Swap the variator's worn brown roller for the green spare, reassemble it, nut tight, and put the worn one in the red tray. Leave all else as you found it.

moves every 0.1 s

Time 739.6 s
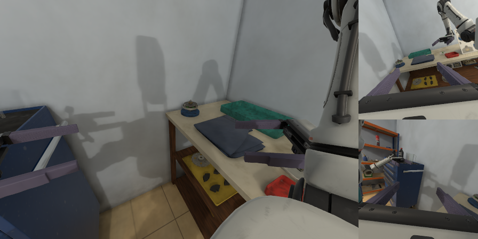C529 R541552318403513522522499597128e566479305 L439549309582511556555513418128e402583210 E456528

hold
R500498500 L500498500
R500494500e500494500 L500494500e500494500
R500488500e501487501 L500487500e500487500
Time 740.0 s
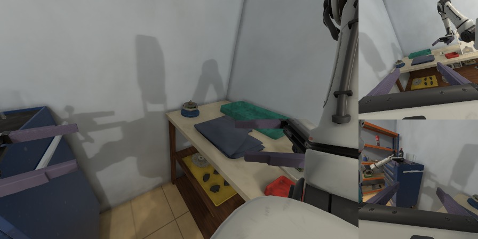C529 R541551318403513522522499597128e566480305 L439549309582511556555513418128e402583211 E456528

R500482500e501482500 L500481500e500481500
R500477500e498479499 L500477500e499479501
R500475500e496478498 L500476500e499478501
R500478500e498479499 L500479500e500479500
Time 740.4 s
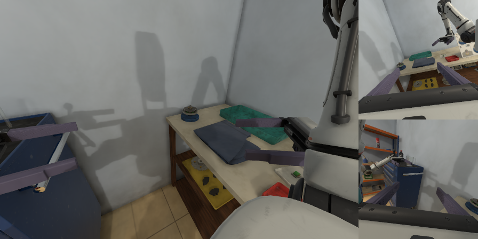C529 R541550318403513522522499597128e565479304 L439547309582511556555513418128e402583211 E456528

R500479500e500480500 L500479500e500480500
R500480500e500480500 L500479500e500480500
R500481500e501481500 L500481500e500481500
R500481500e501481500 L500482500e500481499
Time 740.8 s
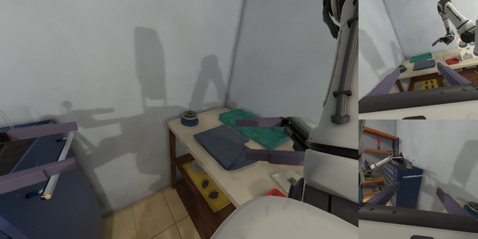C529 R541550318403513522522499597128e565479304 L439547309582511556555513418128e402583211 E456528

R500481500e501481500 L500481500e500481499
R500481500e500481500 L500480500e500481500
R500481500e500481500 L500481500e500481500
R500482500e501481501 L500482500e500481500
